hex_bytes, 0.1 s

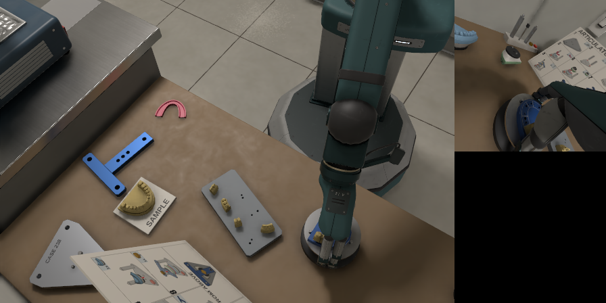R 126 759 270, -1 100 1, -28 1 -96, 91, tips 10 -11 123, 22 99 125, 4 90 125. Camera 797, -8 85 52, 100 9 0

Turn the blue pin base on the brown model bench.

8018008007FE8858B538A810804804800800800800800800
